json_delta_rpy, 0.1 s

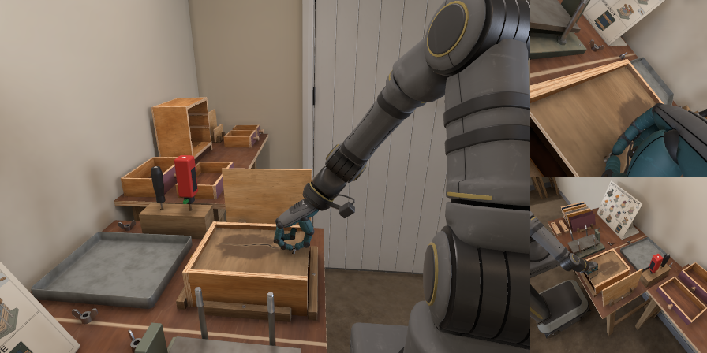R 275 -297 80, 0 0 -100, 99 11 0, 0, tips 15 29 90, 16 45 92, 5 37 57. Base. Camera 235 296 479, 14 -92 -36, -99 -14 -4

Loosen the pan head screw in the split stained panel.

{"arm": {"position": {"x": -1.3, "y": -0.1, "z": 0.4}}}
